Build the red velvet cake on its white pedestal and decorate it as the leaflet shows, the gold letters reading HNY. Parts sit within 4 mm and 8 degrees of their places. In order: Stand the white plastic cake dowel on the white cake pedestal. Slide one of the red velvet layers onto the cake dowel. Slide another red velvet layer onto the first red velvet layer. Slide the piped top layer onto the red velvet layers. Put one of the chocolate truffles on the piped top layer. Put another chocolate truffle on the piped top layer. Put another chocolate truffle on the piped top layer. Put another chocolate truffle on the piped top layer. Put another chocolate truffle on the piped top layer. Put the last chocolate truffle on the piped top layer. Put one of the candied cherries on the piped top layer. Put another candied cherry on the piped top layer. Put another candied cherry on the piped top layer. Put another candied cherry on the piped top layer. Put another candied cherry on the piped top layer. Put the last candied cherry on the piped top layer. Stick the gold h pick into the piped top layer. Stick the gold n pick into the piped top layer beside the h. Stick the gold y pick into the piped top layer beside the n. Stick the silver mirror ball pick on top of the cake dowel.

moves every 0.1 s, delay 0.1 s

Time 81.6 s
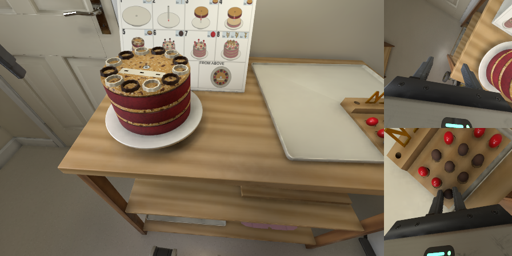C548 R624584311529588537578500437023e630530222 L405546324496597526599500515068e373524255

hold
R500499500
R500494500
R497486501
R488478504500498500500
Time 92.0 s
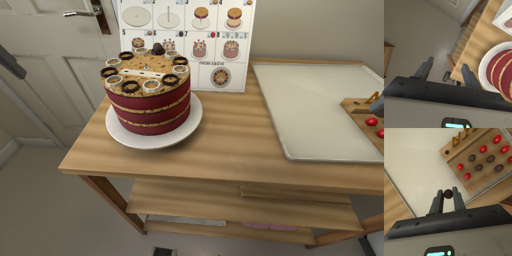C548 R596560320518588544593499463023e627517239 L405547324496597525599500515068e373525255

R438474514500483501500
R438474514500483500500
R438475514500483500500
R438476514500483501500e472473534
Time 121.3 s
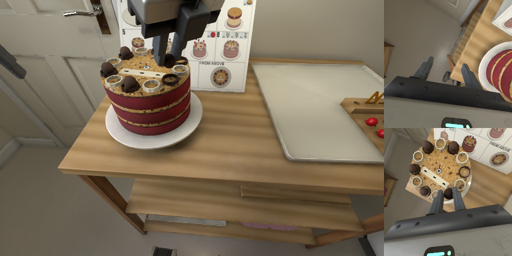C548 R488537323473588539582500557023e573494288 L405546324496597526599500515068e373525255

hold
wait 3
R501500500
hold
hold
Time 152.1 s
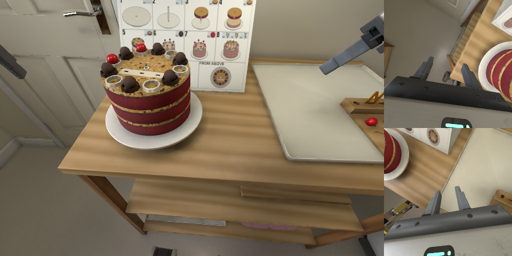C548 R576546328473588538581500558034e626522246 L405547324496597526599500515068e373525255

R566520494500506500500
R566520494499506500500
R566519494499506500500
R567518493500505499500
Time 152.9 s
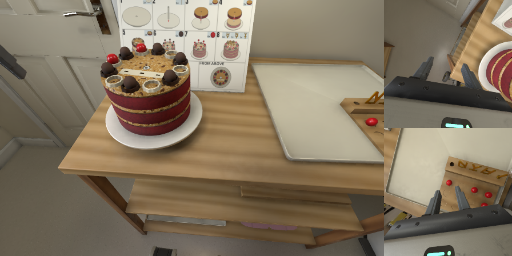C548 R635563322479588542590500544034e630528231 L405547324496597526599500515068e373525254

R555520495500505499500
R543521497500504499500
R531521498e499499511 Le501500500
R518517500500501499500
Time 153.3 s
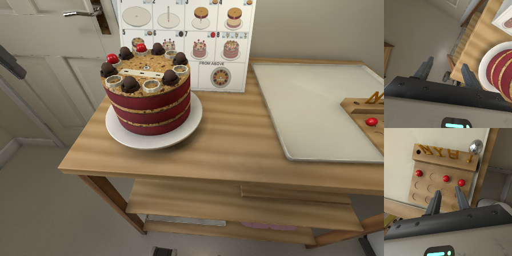C548 R657572320482588543593501538034e629529235 L405547324496597526599500515068e372525255

R510510500
R504506500500501500500
hold
hold
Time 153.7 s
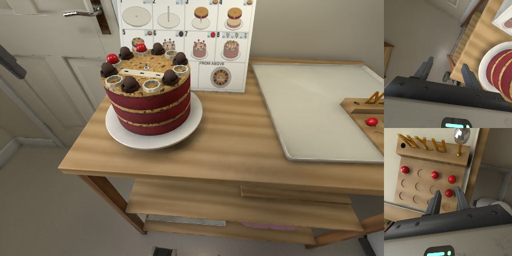C548 R661576320483588544593500537034e629529237 L405547324496597526599500515068e373525255

hold
R499504500
R498510500
R498516500
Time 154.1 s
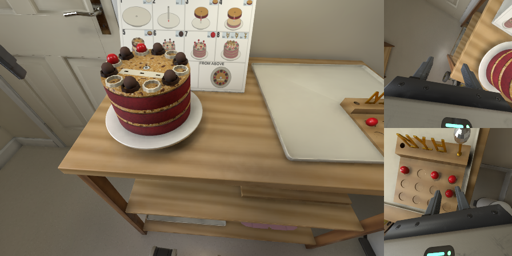C548 R660577320483588544593500536034e629529237 L405547324496597526599500515068e373525255

R499519500
R499516500
R499510500500500500485
R500505500
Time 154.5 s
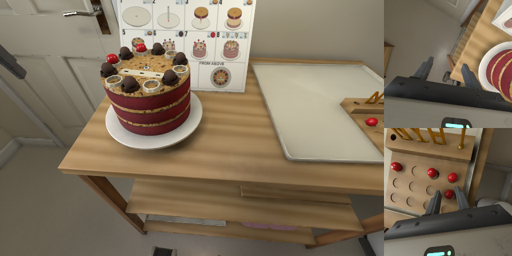C548 R660584320483588544593500536022e629531236 L405547324496597526599500515068e373525255

hold
hold
R500501499
R500496499
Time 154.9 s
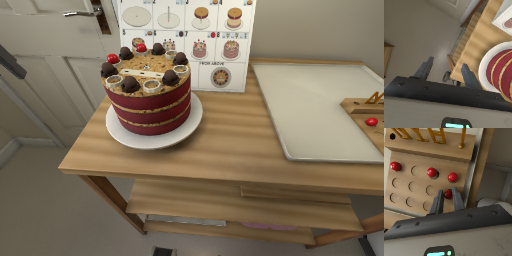C548 R660584320483588544593500536021e629531236 L405547324496597526599500515068e373525255

R498489500
R487479501500499500500
R475474500500498500500
R459475500500497500500
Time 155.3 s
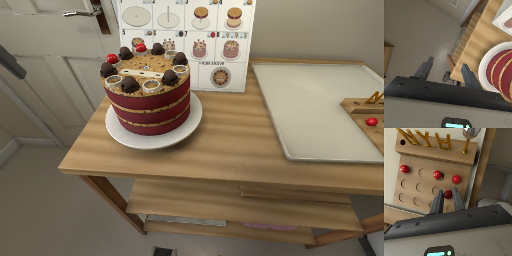C548 R654577320482588543593500538021e630530233 L405547324496597525599500515068e373525255

R445479501500496500500
R438481501500495500500
R436482501500495500500
R435482500500495501500
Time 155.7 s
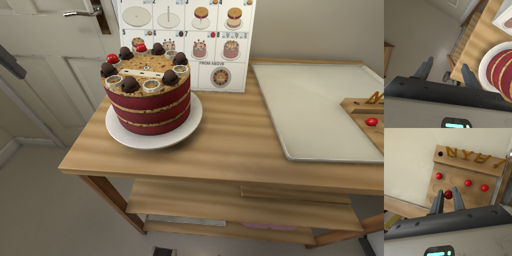C548 R628568320480588542590499544021e630529226 L405547324496597525599500515068e373525255

R434482501500494501500
R435482501500494501500
R435482501499495501500
R435481501499495500500e498493521
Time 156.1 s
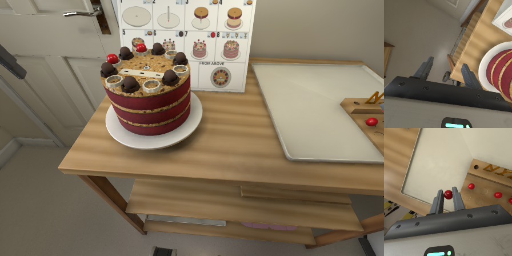C548 R603561320477588541587500550021e630528228 L405547324496597525599500515068e373525255

R434482501500495500500e496488527
R435482501500495501500e495490531
R435482500500495501500e491489537
R435483500500495500500e487484541
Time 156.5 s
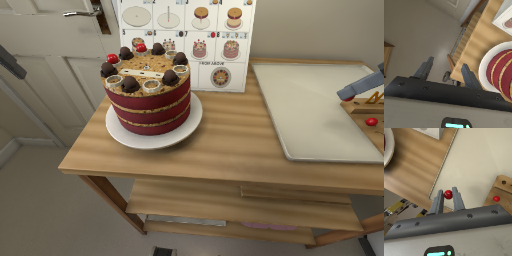C548 R571552321474588539582500557021e627523244 L405546324496597526599500515068e373525255

R435483501500494500500
R435483501500494501500
R435483501500495501500
R435483500500495501500
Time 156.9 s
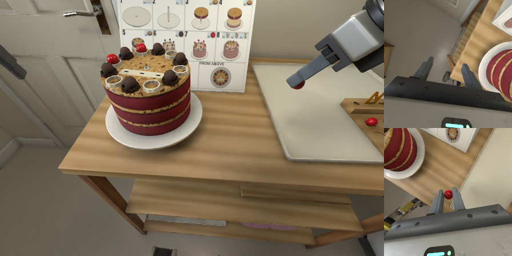C548 R546545321471588537578500562021e621517259 L405547324496597526599500515068e373525254

R435484500500495500500e461477541
R435484501500495500500e457476537
R435484501500495501500e453478533
R435485501500495501500
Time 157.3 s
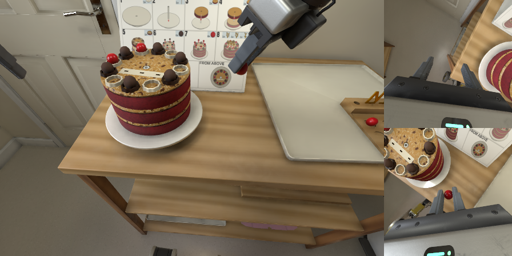C548 R517538321469589534573500568021e603507278 L405546324496597526599500515068e373525255

R435486500501495500500
R434488500501495500500
R434490501500494501500
R438495501500495501500
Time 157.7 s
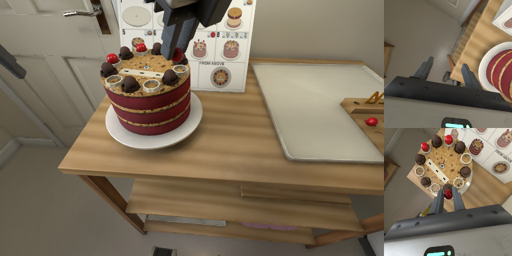C548 R488532321466589531568500573021e579499289 L405546324496597526599500515068e373525255

R443501501501496501500
R454508501501496501500
R467513501
R480512501501498501500
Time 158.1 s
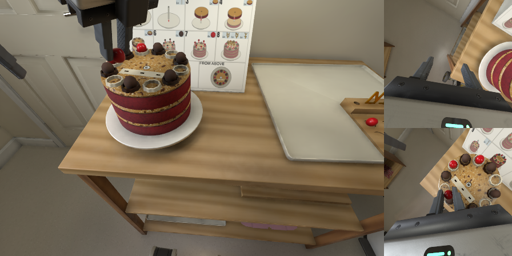C548 R464535321464589529563500578021e554499293 L405546324496597526599500515068e373525255

R490508501
R497504501
hold
R500501500
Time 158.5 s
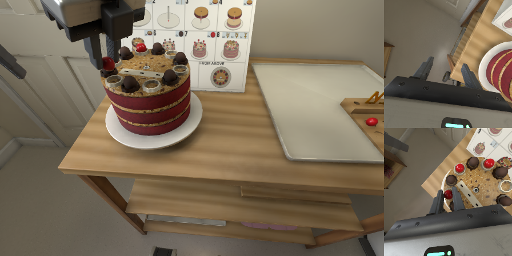C548 R461537321463588529562500578021e551500293 L405546324496597526599500515068e373525255

hold
R500500500
hold
R500502500
R500505500
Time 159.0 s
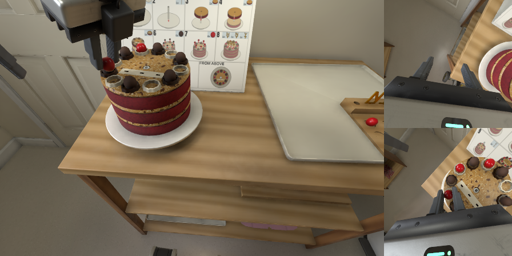C548 R461537321463588529562500578021e552500294 L405546324496597526599500515068e373525255

R500510500
R500514500
R500514500
R500510500
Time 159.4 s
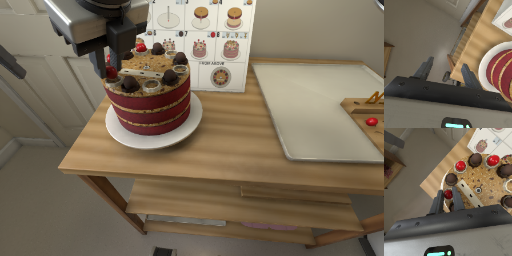C548 R461542321463588529562500578021e552502294 L405546324496597526599500515068e373525255

R500505500500500500509
hold
hold
hold
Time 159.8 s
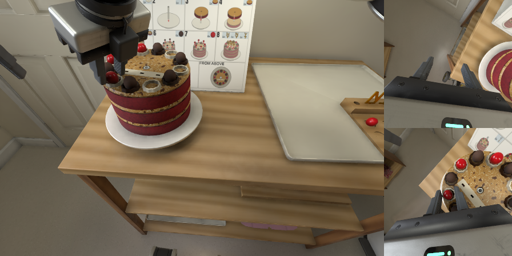C548 R461544321463588529562500578030e552503295 L405546324496597526599500515068e373525255

R501497500
R501491500
R507482501500502500500
R518475501500504500500
R533474502500508500500
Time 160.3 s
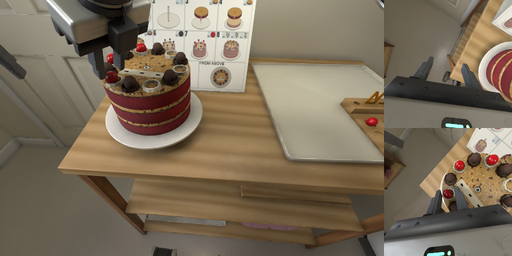C548 R462540321463588530563500578030e553501294 L405546324496597526599500515068e373525255

R549478504500513500500
R560484505500517500500
R566491506499520500500e549490484
R568498506499520500500
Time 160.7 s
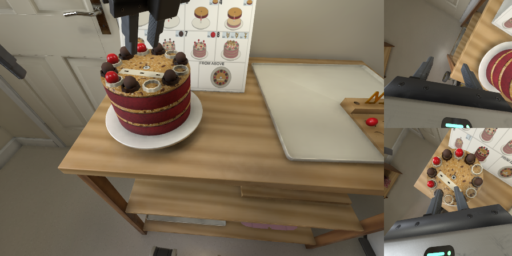C548 R486530323470588538578500562030e574495288 L405546324496597526599500515068e373525255

R568503505500520499500
R567509505500519499500
R567513505499519499500
R567518505499519500504
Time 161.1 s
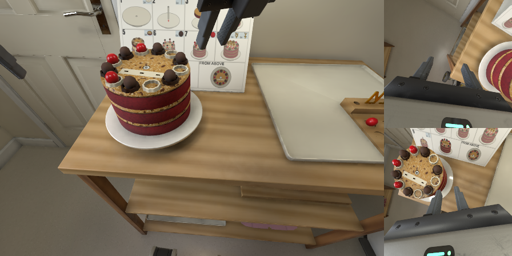C548 R515532326482588544593500536030e595498279 L405546324496597526599500515068e373525255

R565520504500518500500
R564522504500518499500e536516473
R563524504499518499500e532516472
R563526504499518499500
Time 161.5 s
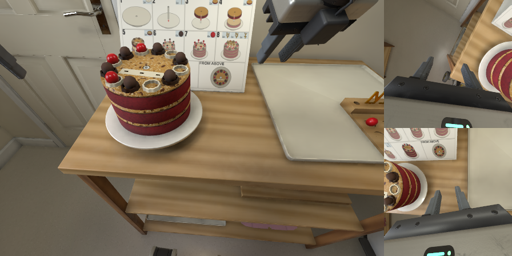C548 R541540327494588547599500512034e608503271 L405546324496597526599500515068e372525255

R563527503500518499500
R562527503500517500500
R561527503500517500500
R561527503500518499500
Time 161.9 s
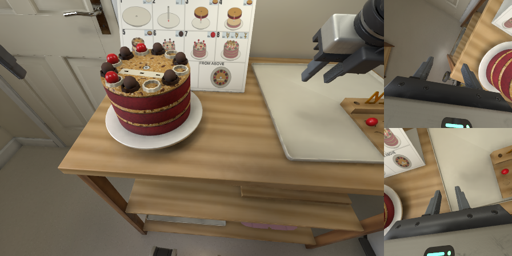C548 R568551329506588547599500486034e620513258 L405546324496597526599500515068e373525255

R561527503500518499500e512514476
R562527503500517500500e510513477
R562527503500518500500e507511482
R560527502500518500500
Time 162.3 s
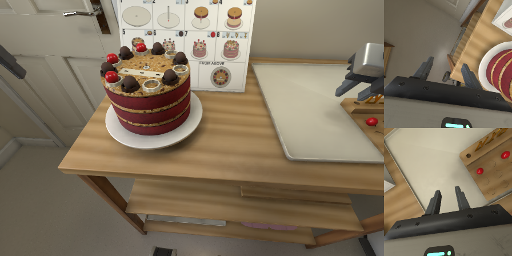C548 R599565330520588542590500457034e627521245 L405546324496597526599500515068e373525255

R557524503500517500500
R548519502500513499500
R533513501500508499500
R518507500500505500500
